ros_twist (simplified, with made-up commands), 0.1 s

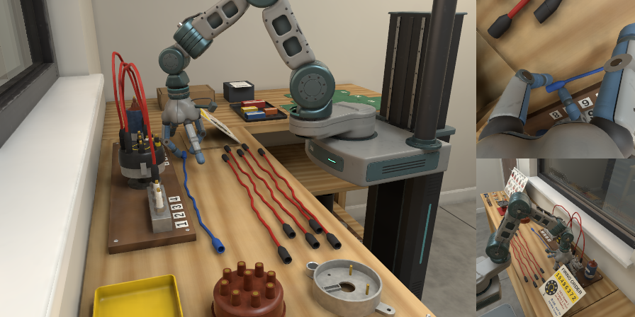R 524 -132 885, -5 -3 -100, 99 11 -5, 21, tips 0 -20 158, 124 0 138, 0 20 158, -124 0 138. Base. Camera 755 963 1283, -32 -88 -36, -94 34 -2

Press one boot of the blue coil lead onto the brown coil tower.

twist: {linear: {x: 0.007, y: 0.000, z: -0.025}, angular: {x: 0.00, y: 0.00, z: -0.04}}
gripper: {position: 0.022}
thumb: {thumb_x: 0.000, thumb_y: 0.000, thumb_z: 0.000}
index: {index_x: 0.000, index_y: 0.000, index_z: 0.000}
middle: {middle_x: 0.000, middle_y: 0.000, middle_z: 0.000}
ring: {ring_x: 0.000, ring_y: 0.000, ring_z: 0.000}
cmd_vel: {linear: {x: 0.000, y: 0.000}, angular: {z: 0.00}}
